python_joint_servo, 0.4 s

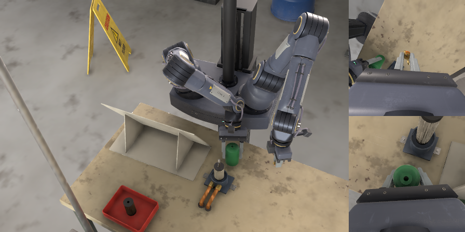R joints -35 68 28 119 -110 57 -48, 312 132 872, 50 16 -85, 31 -95 0, 58. L joints 8 12 -5 113 -23 53 119, 381 323 1014, 0 0 -100, 88 47 0, 15. Torso joints 569. Base. Camera 1262 407 2247, -58 -32 -75, -39 92 -9
right.servo_j([-0.619, 1.195, 0.496, 2.073, -1.918, 1.000, -0.837])
right.gripper.move(0.058)
left.servo_j([0.142, 0.210, -0.092, 1.967, -0.406, 0.921, 2.070])
left.gripper.move(0.015)
torso.move(0.569)
base.move(0.000, 0.000, 0.000)

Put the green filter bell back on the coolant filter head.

right.servo_j([-0.619, 1.180, 0.502, 2.077, -1.900, 0.999, -0.849])
right.gripper.move(0.048)
left.gripper.move(0.000)
